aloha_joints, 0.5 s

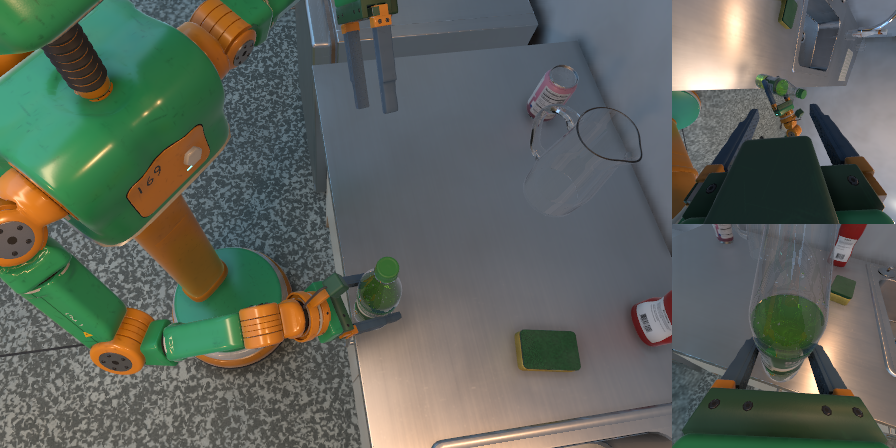R joints 30 10 -40 95 -137 56 -18, 448 85 85, 44 71 -54, 86 -52 2, 59. L joints -14 83 73 125 -59 93 -75, 303 222 334, 57 -46 -68, 63 -29 72, 75. Torso joints 885. Camera 483 -128 841, -21 33 -92, 80 60 3
[-0.241, 1.452, 1.278, 2.185, -1.028, 1.622, -1.301, 0.94, 0.531, 0.174, -0.691, 1.655, -2.392, 0.974, -0.317, 0.73, 0.885]

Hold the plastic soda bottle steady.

[-0.285, 1.679, 1.187, 2.127, -1.032, 1.637, -1.727, 0.68, 0.563, 0.083, -0.800, 1.668, -2.492, 0.982, -0.331, 0.61, 0.885]
